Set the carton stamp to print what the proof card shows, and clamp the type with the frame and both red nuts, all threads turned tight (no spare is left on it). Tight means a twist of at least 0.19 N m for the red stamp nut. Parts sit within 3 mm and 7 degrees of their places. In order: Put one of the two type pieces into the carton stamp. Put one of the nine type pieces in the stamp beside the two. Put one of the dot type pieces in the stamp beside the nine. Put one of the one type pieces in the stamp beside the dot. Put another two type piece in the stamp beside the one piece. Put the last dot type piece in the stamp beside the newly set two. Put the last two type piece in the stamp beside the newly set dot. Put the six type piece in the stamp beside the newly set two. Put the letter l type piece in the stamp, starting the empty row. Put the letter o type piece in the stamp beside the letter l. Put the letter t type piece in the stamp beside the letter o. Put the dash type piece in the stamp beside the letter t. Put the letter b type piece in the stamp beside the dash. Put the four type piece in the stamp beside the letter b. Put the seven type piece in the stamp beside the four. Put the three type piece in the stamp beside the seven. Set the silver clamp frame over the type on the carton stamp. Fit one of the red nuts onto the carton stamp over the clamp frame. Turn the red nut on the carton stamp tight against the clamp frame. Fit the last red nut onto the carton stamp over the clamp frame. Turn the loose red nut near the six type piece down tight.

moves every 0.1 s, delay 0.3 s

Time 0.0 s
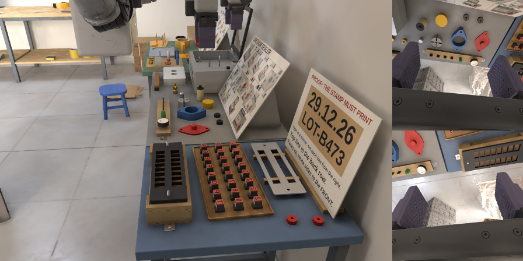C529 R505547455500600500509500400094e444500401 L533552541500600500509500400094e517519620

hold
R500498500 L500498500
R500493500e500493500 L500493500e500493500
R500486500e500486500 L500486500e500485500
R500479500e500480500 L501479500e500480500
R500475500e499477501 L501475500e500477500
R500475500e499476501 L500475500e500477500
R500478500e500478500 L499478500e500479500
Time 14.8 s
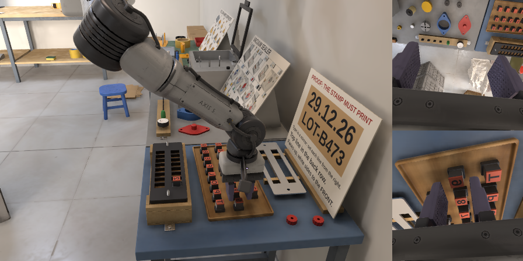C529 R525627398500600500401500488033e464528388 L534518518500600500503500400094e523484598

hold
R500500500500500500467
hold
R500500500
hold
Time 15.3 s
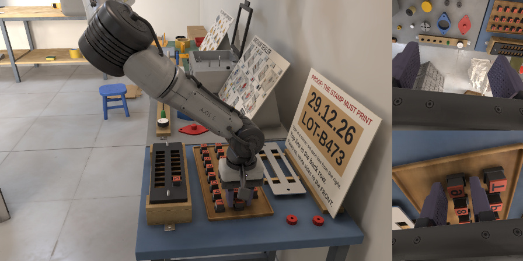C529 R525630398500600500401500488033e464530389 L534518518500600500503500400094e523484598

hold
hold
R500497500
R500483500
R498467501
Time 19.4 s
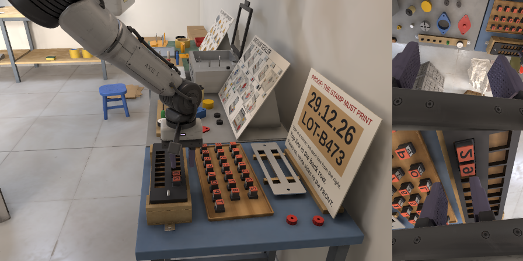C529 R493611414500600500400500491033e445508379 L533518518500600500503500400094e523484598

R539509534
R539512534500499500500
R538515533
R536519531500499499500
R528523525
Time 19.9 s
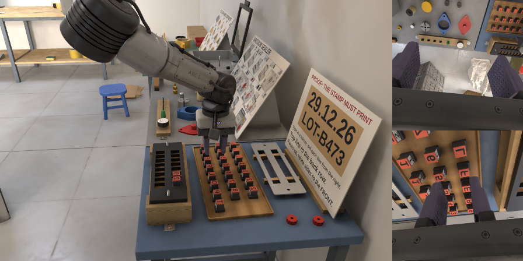C529 R514614432500600500401500490033e461524386 L534518518500600500503500400094e523484598

R519523518500499500500
R509515509
hold
hold
R500500499
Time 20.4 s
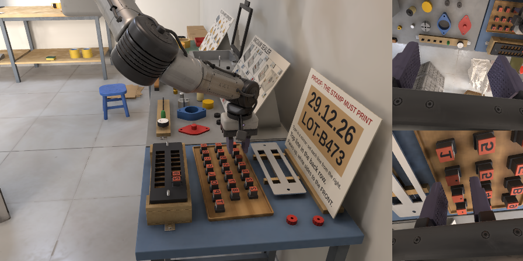C529 R530624446500600500401500488033e476539399 L534518518500600500503500400094e523484598

R500502500
R500510500
R499517500
R499514500
R500505500
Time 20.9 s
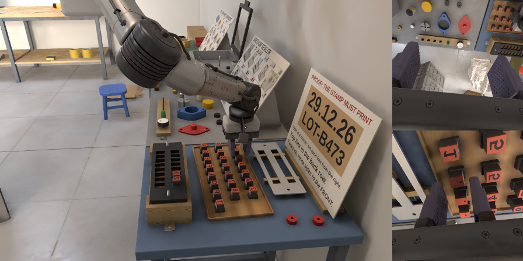C529 R531626447500600500401500488033e477540400 L534518518500600500503500400094e523484598

hold
hold
hold
hold
R500500500499499500467
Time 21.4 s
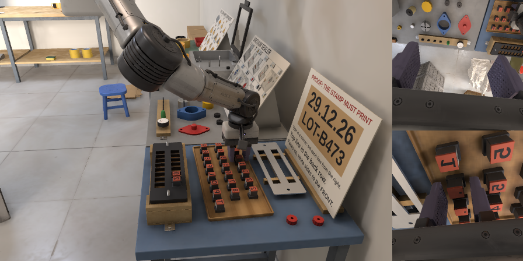C529 R531631447500600500401500488033e477542402 L534518518500600500503500400094e523484598

hold
R500500500500500500500
hold
hold
hold
hold
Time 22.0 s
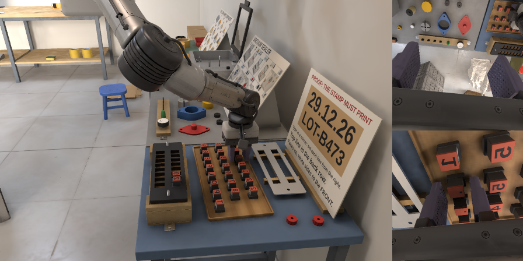C529 R531630447500600500401500488031e477542402 L534518518500600500503500400094e523484598

hold
R500491500e501493496
R500474500e501484491
R494463495
R482465486
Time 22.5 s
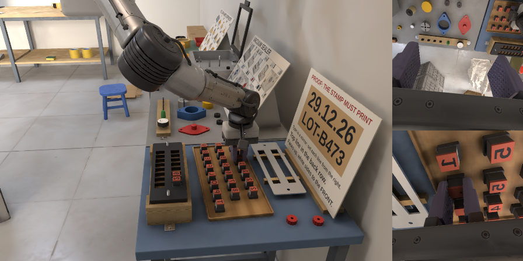C529 R531630447500600500401500488017e477542402 L534518518500600500503500400094e523484598

R469473478500501500500
R463479473
R461484471
R462488471500501501500
R460492471
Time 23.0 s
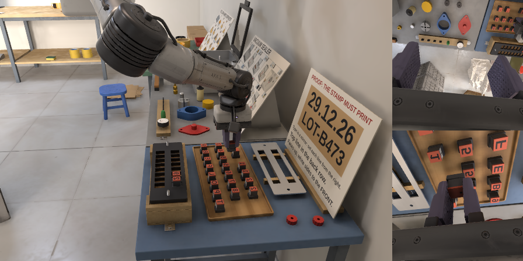C529 R522614441501600500401501488017e471531393 L534518518500600500503500400094e523484598

R460494471
R460495471500501500500
R460497471
R464500474500501500500
R471503478
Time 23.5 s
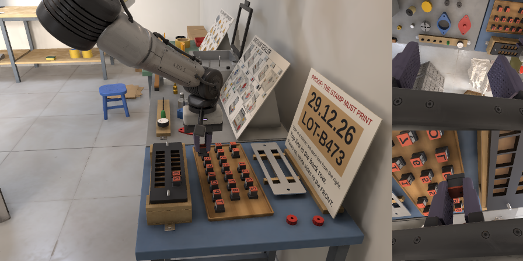C529 R501609425500600500401500489017e453516382 L534518518500600500503500400094e523484598

R482508486
R492515493
R498516498
hold
R501502500500501500500
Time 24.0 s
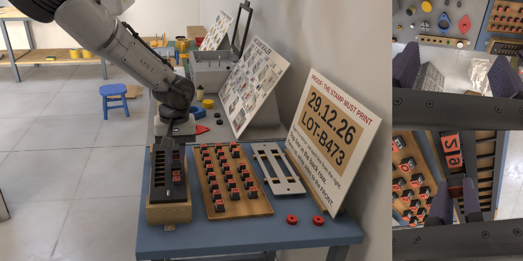C529 R487611414500600500400500491017e443505379 L534518518500600500503500400094e523484598

hold
hold
R501502500
R501504500
R500509500
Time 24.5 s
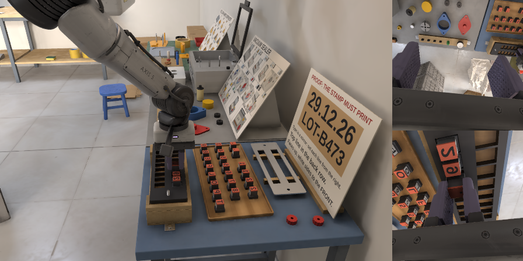C529 R487614414500600500400500492017e444507379 L534518518500600500503500400094e523484598

R500512500
R500509500
hold
hold
R500501500500500500516
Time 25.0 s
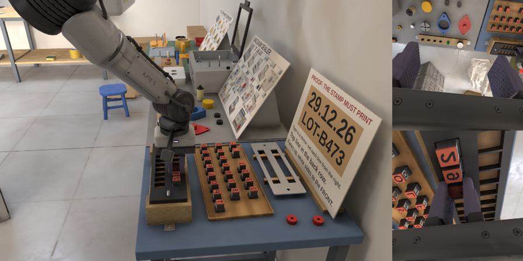C529 R487618414500600500400500492017e445510379 L534518518500600500503500400094e523484598

hold
hold
hold
hold
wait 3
R500493500
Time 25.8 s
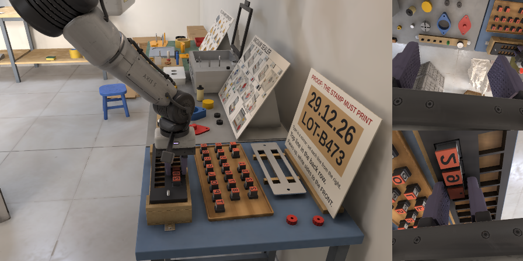C529 R487618414500600500400500492032e445511380 L534518518500600500503500400094e523484598

R500481500
R511478503
R529486509500499500500
R545496515
R552502517500499500500
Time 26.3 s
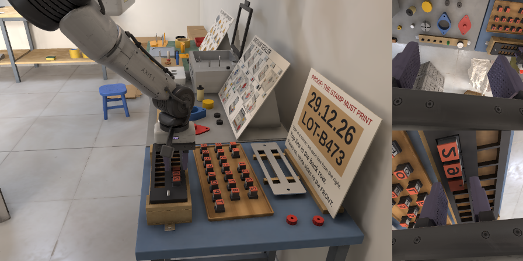C529 R487613414500600500400500492033e444508379 L534518518500600500503500400094e523484598

R552506516500499500500e533528512
R551509515500499500500
R551513515
R549519516500499500500
R542523514
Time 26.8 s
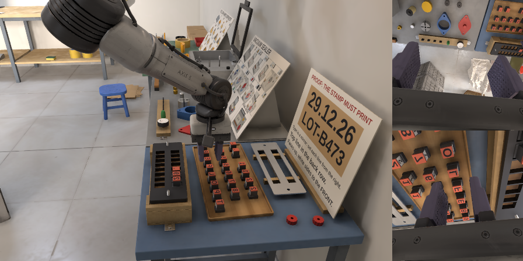C529 R511613421500600500401500490033e454518383 L533518518500600500503500400094e523484598

R531526510500499499500
R518522505500499499500
R507511501
hold
R500500499
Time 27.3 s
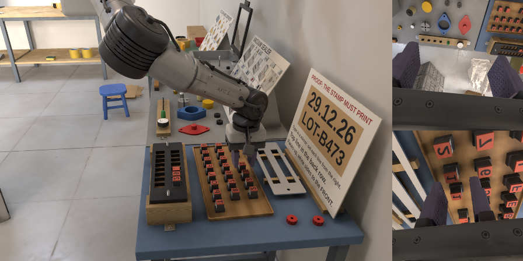C529 R532624428500600500401500488033e471533393 L534518518500600500503500400094e523484598

hold
R499506500
R499514500
R500516500
R500510500
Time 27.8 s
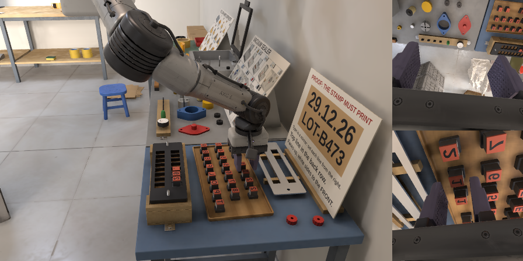C529 R533626428500600500401500488033e473535395 L534518518500600500503500400094e523484598

hold
hold
R500499500
R500499501500500500467
hold
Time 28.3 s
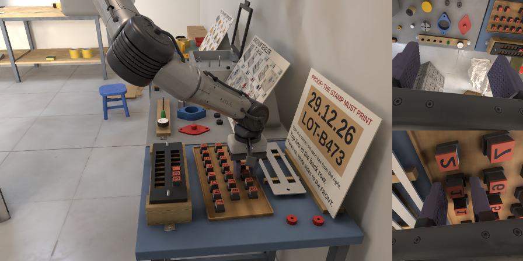C529 R533631428500600500401500488033e473538397 L534518518500600500503500400094e523484598

hold
hold
hold
hold
hold
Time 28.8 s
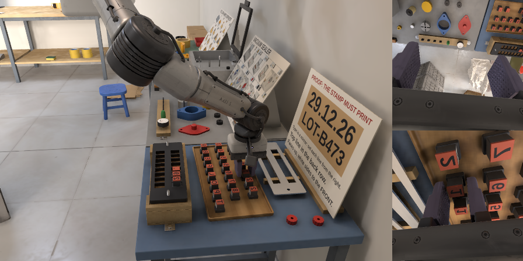C529 R533630428500600500401500488022e473538397 L534518518500600500503500400094e523484598

hold
R500491500
R500474500e498484491
R492463498
R477464494
R461471493500501501500
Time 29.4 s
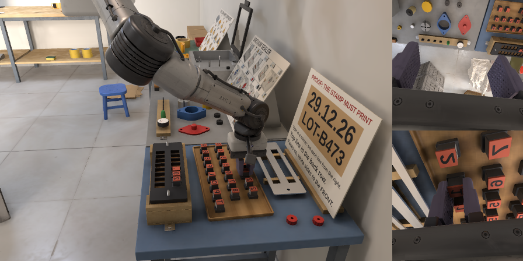C529 R533628428500600500401500488017e473537396 L534518518500600500503500400094e523484598

R452478492
R449484491
R448488491500501500500
R448492491
R448495491500501500500
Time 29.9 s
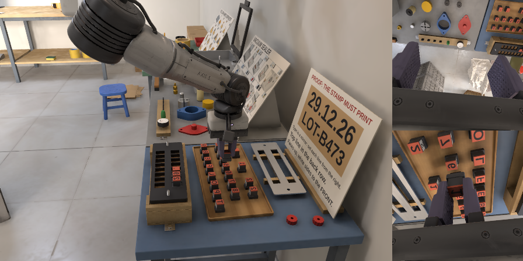C529 R517612425500600500401500489017e462523386 L534518518500600500503500400094e523484598

R453499491
R461502493501501501500
R474508495
R489515497500501500500
R498516499
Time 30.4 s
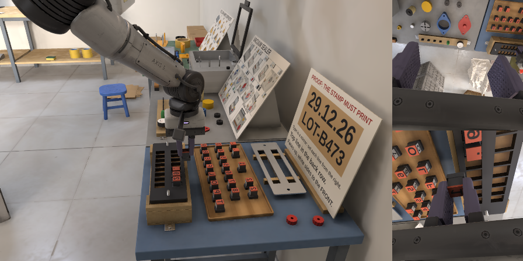C529 R491609421501600500400501490017e446509380 L533518518500600500503500400094e523484598

R501509500
hold
hold
hold
R501501500
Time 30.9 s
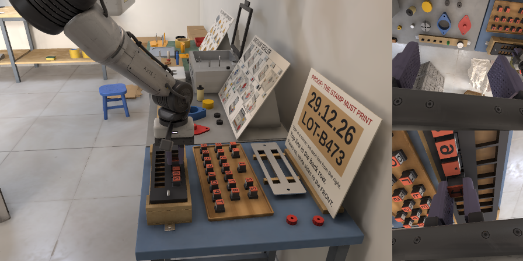C529 R486614419500600500400500491017e445510379 L534518518500600500503500400094e523484598

R501504500
R500509500
R500512500
R500509499
R500503500
hold
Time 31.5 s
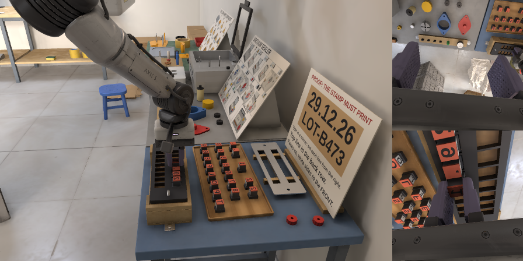C529 R486616419500600500400500491017e445511380 L534518518500600500503500400094e523484598

hold
R500501500500500500516
hold
hold
hold
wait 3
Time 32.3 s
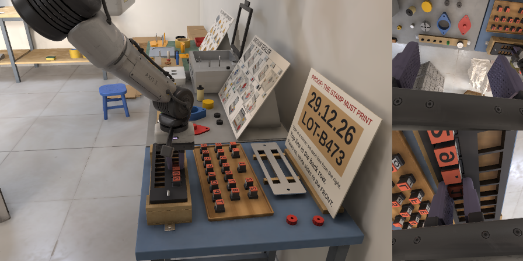C529 R486618419500600500400500491017e446512380 L534518518500600500503500400094e523484598

hold
R500493500
R500482500
R512478497
R531486493500499500500
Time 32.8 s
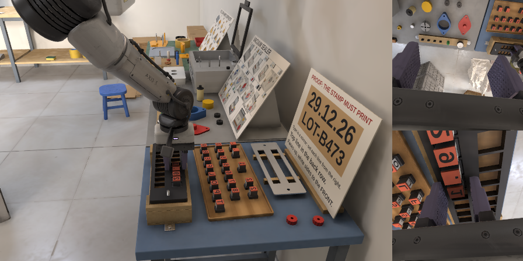C529 R486618419500600500400500491033e446512380 L534518518500600500503500400094e523484598

R548496491
R554502490500499500500
R555506490500499500500e527521509
R554509489500499500500e530521511
R554513489
